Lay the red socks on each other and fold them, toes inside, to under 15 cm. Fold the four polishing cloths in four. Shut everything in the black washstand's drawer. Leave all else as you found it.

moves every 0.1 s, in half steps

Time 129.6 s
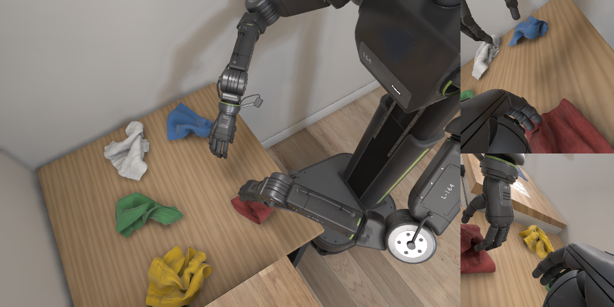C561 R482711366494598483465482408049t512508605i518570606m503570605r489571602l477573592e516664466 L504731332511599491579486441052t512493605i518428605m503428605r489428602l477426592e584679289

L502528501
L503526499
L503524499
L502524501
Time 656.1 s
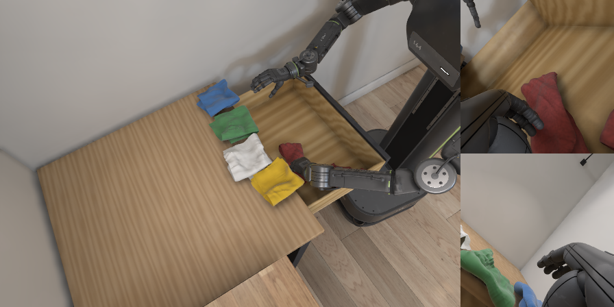C561 R513734437433567468439426471081t513490603i518589604m504589605r490590602l477587586e603711516 L547775371500600499539499408034t512484605i517437605m503437605r490437602l477435592e620701332

L502530490493510497500
L502524494
L503520499
L503518499
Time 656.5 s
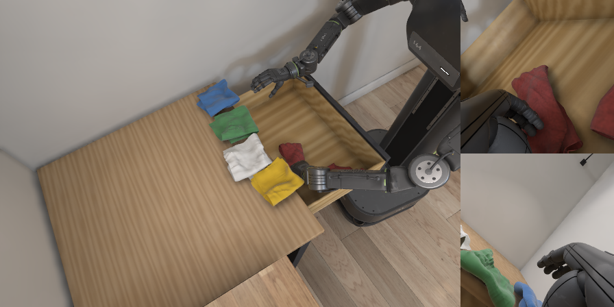C561 R513734437433567468439426471081t513490603i518589604m504589605r490590602l477587586e603711516 L547779370501600497536497407034t512484605i517437605m503437605r490437602l477435592e618702336

L502518501t500497500i500503500m500502500r500502500l500501500
Lt501494499r500506500l500506500
L502506501t500498500i500502500m500502500r500502500l500500499
Lt500495499i500502500r500505500l500504500
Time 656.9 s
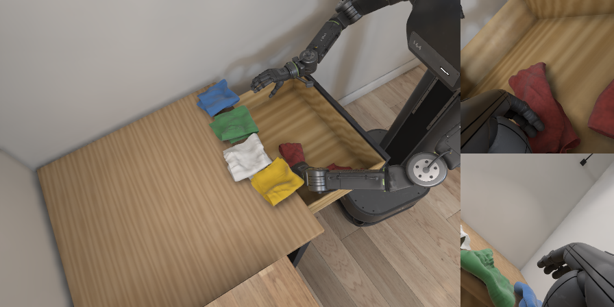C561 R513734437433567468439426471081t513490603i518589604m504589605r490590602l477587586e603711516 L547781370501600497536497407028t513481604i517440605m503439605r490441602l477438592e618703338

Lt500492498i500504499m500503499r500504500l500504500
Lt501489498i500506499m500503499
L502498501t501485496i500508498m500505499r500503500l500504500
L501498503t501486496i500508498m500505499r500502500l500503500
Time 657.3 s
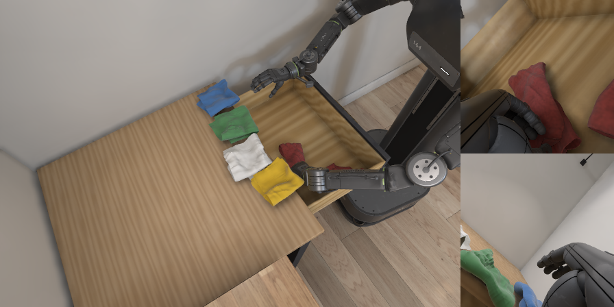C561 R513734437433567468439426471081t513490603i518589604m504589605r490590602l477587586e603711516 L547781370501600497536497407010t514468602i517447604m503443604r490445602l477443592e618703338

Lt501488496i500507498m500505499r500503500l500503500
L501498503t501492497i500506499m500504499r500503500l500503500
L501498503t501494498i500505499m500504499r500503500l500503500
L501498503r500503500l500503500
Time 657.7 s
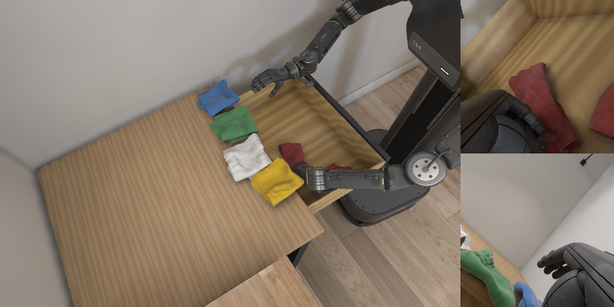C561 R513734437433567468439426471081t513490603i518589604m504589605r490590602l477587586e603711516 L547781371501600497536497407000t514462600i518450604m503449603r490449602l476447592e617703339

L501498503t501493498i500506499m500503500r500503500l500503500
L501498503m500503500
L501500503t501493497i499507498r500502500l500502500
L501500503t501492496i499509497m500503500r500503500l500503500
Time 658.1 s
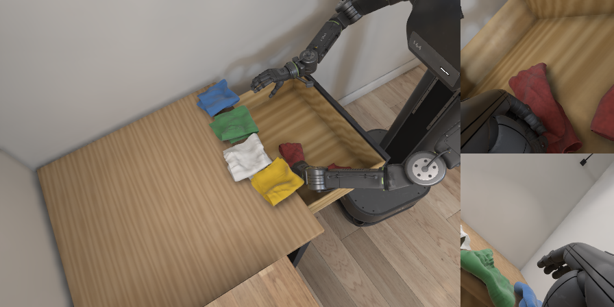C561 R513734437433567468439426471081t513490603i518589604m504589605r490590602l477587586e603711516 L547781371501600497536497407000t514461601i518450604m503452603r490451602l476450592e617703339

L501498503t501491496
L501498503
Li500509497m500502500r500501500l501501500
Li500510497r500501500
Lt501490496l500501500
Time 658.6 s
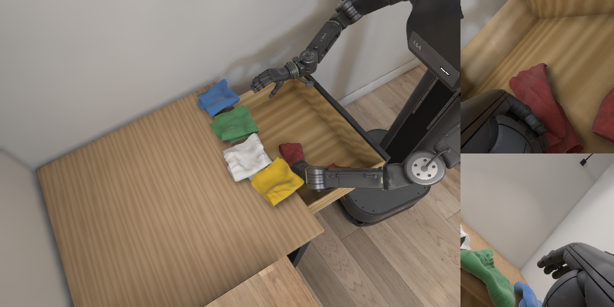C561 R513734437433567468439426471081t513490603i518589604m504589605r490590602l477587586e603711516 L547781372501600497536497407000t514461601i518451605m503453604r490454602l477452592e617703339

Lm500502499r500501500
Li499510496r500501500l500502500
Lt501489495i499511496m500503499r500502500
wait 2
L500488504502500501500
L501480509502502501500
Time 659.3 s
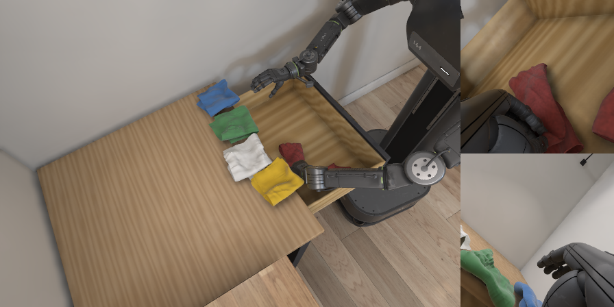C561 R513734437433567468439426471081t513490603i518589604m504589605r490590602l477587586e603711516 L547781372501600497536497407000t514461601i518451605m503454604r490456602l477454592e617703339

L499472513504502502500
L499468513504502502500
L496468514504502502500
L496466514504502502500e494486489
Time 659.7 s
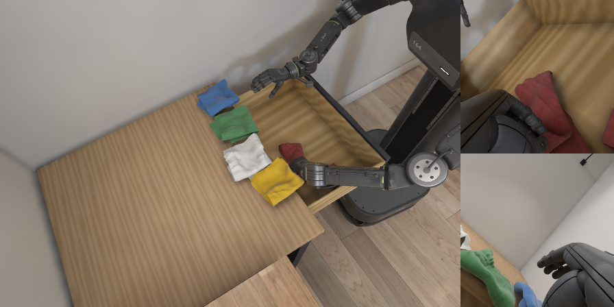C561 R513734437433567468439426471081t513490603i518589604m504589605r490590602l477587586e603711516 L546776374500600499535499406000t514461601i518451605m503454604r490456602l477454592e617702337

L497462518504502502500e494484489
L497458523506502502500e495484487
L496454526506502502500
L497452529
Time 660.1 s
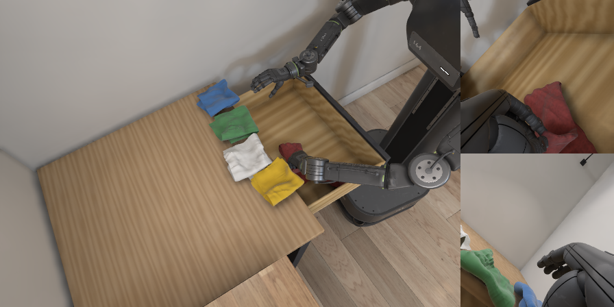C561 R513734437433567468439426471081t513490603i518589604m504589605r490590602l477587586e603711516 L545770377499600501534501406000t514461601i518451605m503454604r490456602l477454592e617699335

L497452529504502500500
L496454526504502500500
L497466518
L500480511502502501500
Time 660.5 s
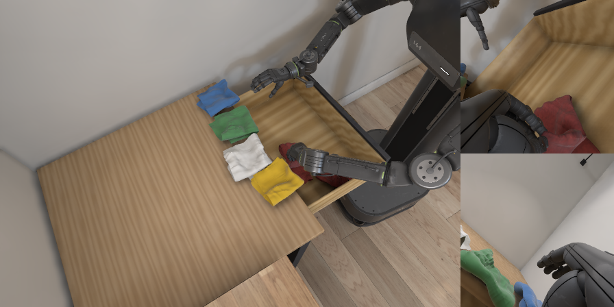C561 R513734437433567468439426471081t513490603i518589604m504589605r490590602l477587586e603711516 L544763382499600503533503406000t514461601i518451605m503454604r490456602l477454592e616697334

hold
hold
hold
hold
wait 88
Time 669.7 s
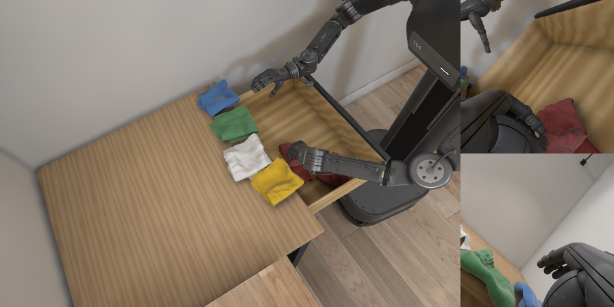C561 R513734437433567468439426471081t513490603i518589604m504589605r490590602l477587586e603711516 L544762382499600503533503406000t514461601i518451605m503454604r490456602l477454592e616697334

R486486496500504500500 L498486514502500501500
R469472491500506500500 L495476528504500502500
R457462489501508498500 L492466540506500502500
R452458486501508498500 L492464544506500502500
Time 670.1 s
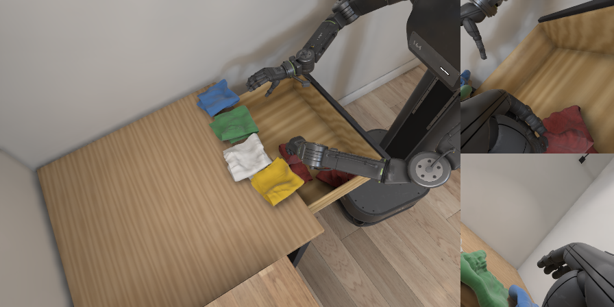C561 R509730436432567470438426473081t513490603i518589604m504589605r490590602l477587586e599710515 L543759387498600505533505406000t514461601i518451605m503454604r490456602l477454592e615696334

R449456487501508498500 L492462546507500503500
R449456487503508499500 L493462549507500503500
R451458488503508499500 L494468552507500503500
R453462487501508498500 L495474554508500506500
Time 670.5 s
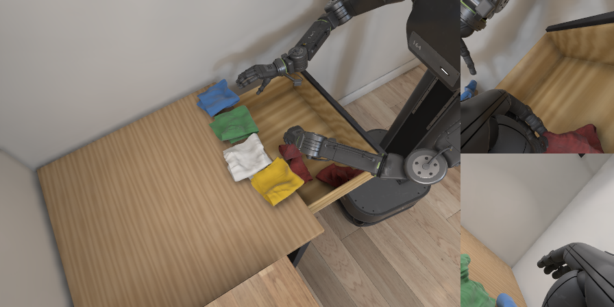C561 R500724434432568474436427475081t513490603i518589604m504589605r490590602l477587586e591708512 L541754395497600509533509406000t514461601i518451605m503454604r490456602l477454592e613695336

R454464490501508498500 L495480559508500508500e488500519
R454464490501508498500 L497482559510498508500e488500519
R454464490501508498500 L497482559510498508500e487502521
R457466489501508498500 L496484561510498508500
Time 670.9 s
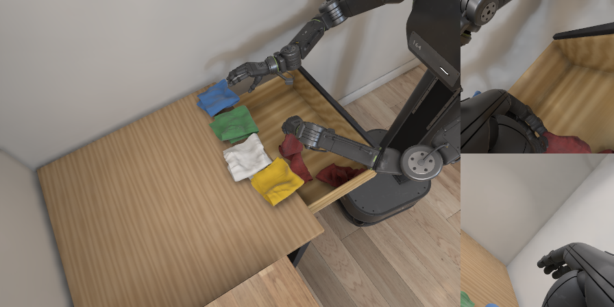C561 R492719433432569477434428478081t513490603i518589604m504589605r490590602l477587586e585706508 L540751404493599513533515407000t514461601i518451605m503454604r490456602l477454592e611695339

R469476491500506500500 L497494564510498508500
L496504568510496508500
L497514570511496511500
L496518572511494511500
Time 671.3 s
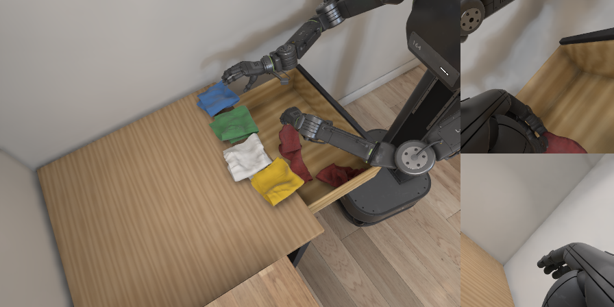C561 R489717432431569478434428479081t513490603i518589604m504589605r490590602l477587586e582706506 L539752415488598518534521408000t514461601i518451605m503454604r490456602l477454592e610698344

R503496499 L496518572511494511500
L497520570511494511500
L497528564510496513500
L501538561512496514500
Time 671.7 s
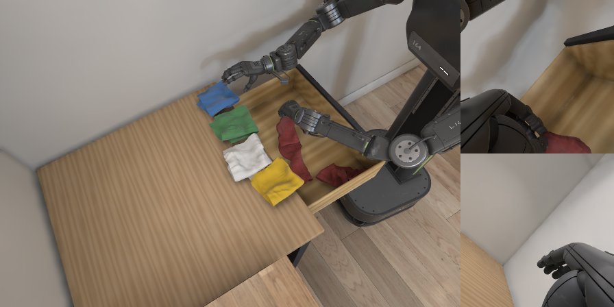C561 R489716432431569478434428479081t513490603i518589604m504589605r490590602l477587586e582706506 L538756426482595523534528411000t514461601i518451605m503454604r490456602l477454592e610702352

L502544557514496514500
L503548555515496515500e516534561
L504550554515496515500e514530564
L502550553515496515500e514528571
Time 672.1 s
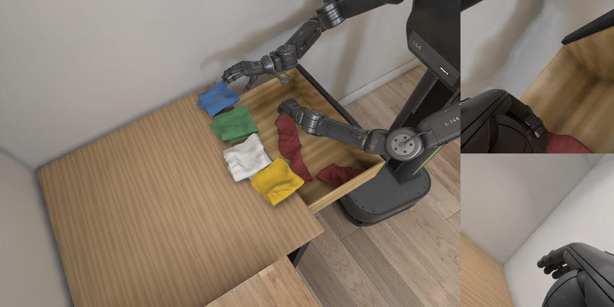C561 R489716432431569478434428479081t513490603i518589604m504589605r490590602l477587586e582706505 L537764436474592531533538414000t514461601i518451605m503454604r490456602l477454592e612708361

L502550553515496515500e516526582
L503548549514496512500e515520589
L504534536509498510500e510512569
Le507506542
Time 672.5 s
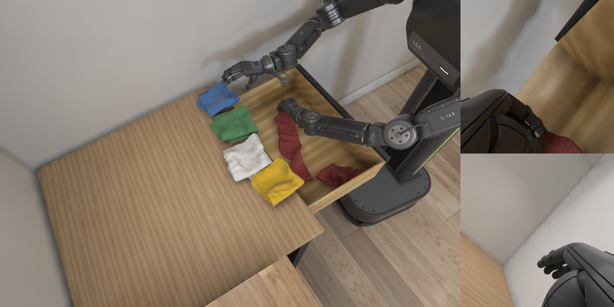C561 R489716432431569478434428479081t513490603i518589604m504589605r490590602l477587586e582706505 L537771443468587536532546417000t514461601i518451605m503454604r490456602l477454592e615711374

hold
L504502502
hold
hold
hold
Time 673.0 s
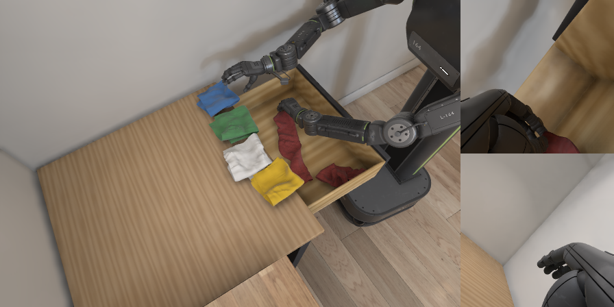C561 R489716432431569478434428479081t513490603i518589604m504589605r490590602l477587586e582706505 L537771444467587536532547417000t514461601i518451605m503454604r490456602l477454592e615712376

hold
L503496499502500501500
hold
hold
L503498499
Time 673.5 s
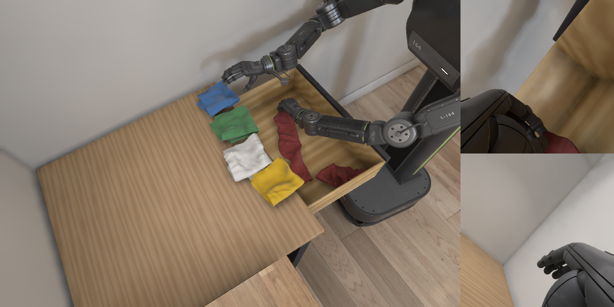C561 R489716432431569478434428479081t513490603i518589604m504589605r490590602l477587586e582706505 L537771444467587537532547418000t514461601i518451605m503454604r490456602l477454592e615712376

hold
hold
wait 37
L505498504499494502500
L506500511501490503500e504504500
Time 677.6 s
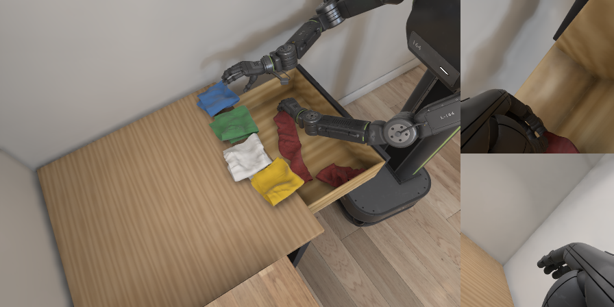C561 R489716432431569478434428479081t513490603i518589604m504589605r490590602l477587586e582706505 L537771444466587537533547418000t514461601i518451605m503454604r490456602l477454592e616712376

L506502516502488505500e508506501
L508504516502486505500e509508504
L508504516502486505500e512510507
L508504516502486505500e511510509
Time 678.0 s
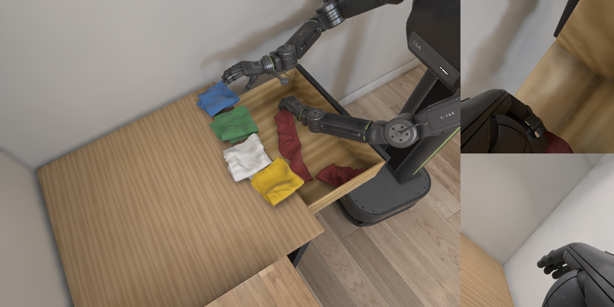C561 R489716432431569478434428479081t513490603i518589604m504589605r490590602l477587586e582706505 L538772447461585535537549421000t514461601i518451605m503454604r490456602l477454592e617713376

L508502512t500493497i499509497m501501499r500499500l500499500e510506508
Lt499504501i499502499m500497500r500495500l500495500
Lt499512503i500497500m500494501r500493500l500493500
L502498501500498500500t499513503m500494501r500492500l500495500
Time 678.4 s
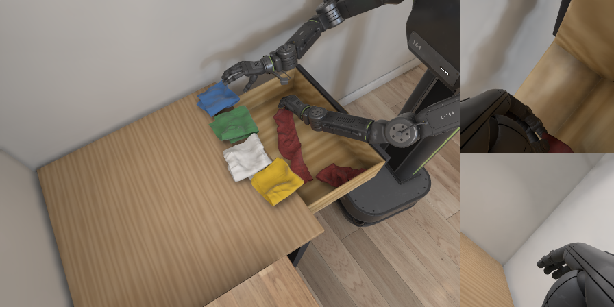C561 R489716432431569478434428479081t513490603i518589604m504589605r490590602l477587586e582706505 L538773448459585534539550423004t513467603i517450605m503450604r490451602l477449592e618714377

Lt500512503i500496501l500495500
L503498499t500506501i500497501m500497501r500496500l500496500
Lt500504500i500496500m500496500r500496500l500494500
hold
